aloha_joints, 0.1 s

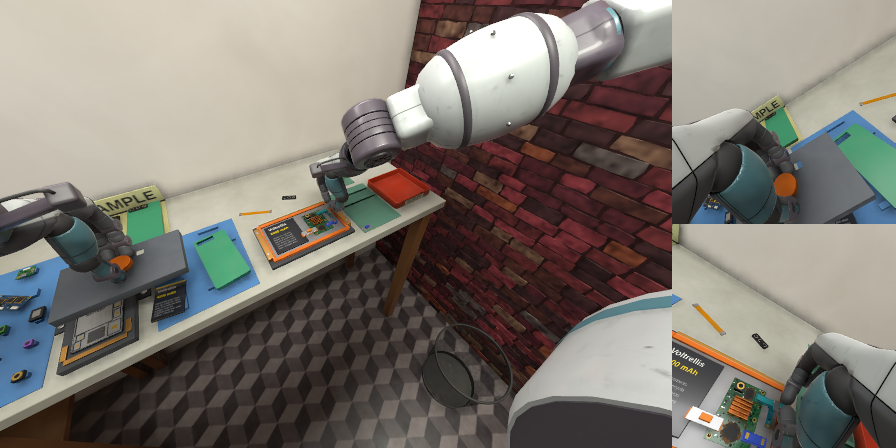R joints -9 119 35 133 55 -58 86, 646 -277 44, 0 0 -100, 99 -12 0, 0, tips 24 45 133, 28 69 135, 8 54 85. L joints 123 57 -78 136 58 -88 77, 630 144 118, 2 -3 -100, -100 0 -2, 28, tips 22 -35 153, 34 -83 155, 9 -83 154. Torso joints 277. Base. Camera 249 -42 428, 60 -38 -70, -53 -85 0
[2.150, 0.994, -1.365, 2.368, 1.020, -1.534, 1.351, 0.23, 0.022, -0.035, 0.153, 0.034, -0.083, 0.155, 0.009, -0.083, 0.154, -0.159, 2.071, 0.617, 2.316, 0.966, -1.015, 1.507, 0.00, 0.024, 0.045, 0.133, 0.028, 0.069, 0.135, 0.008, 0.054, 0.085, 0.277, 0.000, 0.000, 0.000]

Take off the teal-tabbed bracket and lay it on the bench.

[2.151, 0.992, -1.364, 2.368, 1.021, -1.536, 1.352, 0.10, 0.023, -0.045, 0.151, 0.033, -0.077, 0.153, 0.009, -0.079, 0.153, -0.084, 1.928, 0.563, 2.368, 0.957, -1.050, 1.401, 0.00, 0.025, 0.049, 0.131, 0.028, 0.065, 0.134, 0.008, 0.054, 0.085, 0.276, 0.000, 0.000, 0.000]
